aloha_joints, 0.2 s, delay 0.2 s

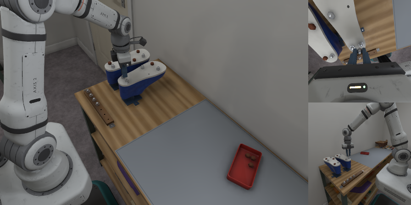R joints -26 19 111 0 51 -137, 484 207 190, 0 0 -100, -29 -96 1, 16. Torso joints 441. Base. Camera 148 -484 810, 40 55 -73, 82 -57 2
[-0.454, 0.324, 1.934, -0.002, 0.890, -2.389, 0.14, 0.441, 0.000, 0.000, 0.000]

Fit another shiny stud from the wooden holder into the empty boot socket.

[-0.373, 0.472, 1.701, -0.006, 0.968, -2.755, 0.00, 0.441, 0.000, 0.000, 0.000]
